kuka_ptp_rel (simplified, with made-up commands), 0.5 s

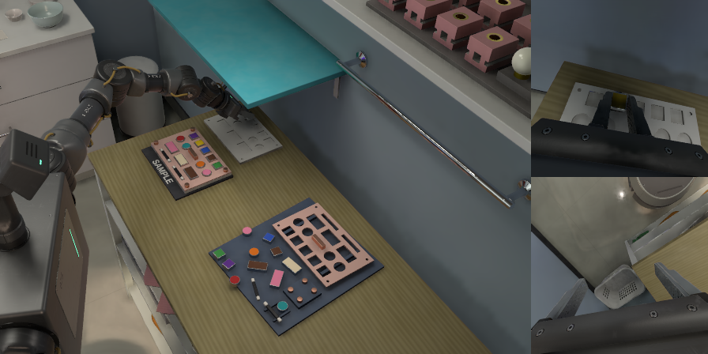R joints -17 134 21 114 -68 37 137, 416 -451 257, 0 0 -100, 0 100 0, 110. L joints 95 75 -119 63 -23 -1 -72, 591 784 48, 67 29 -68, 40 -92 0, 25. Torso joints 621. Base. Camera 421 -803 1289, 10 71 -69, 99 -14 0

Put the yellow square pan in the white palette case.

L: PTP_REL {A1 -2.21, A2 -0.99, A3 -0.12, A4 -2.11, A5 2.12, A6 1.61, A7 0.24}
L: GRIP(18.8)
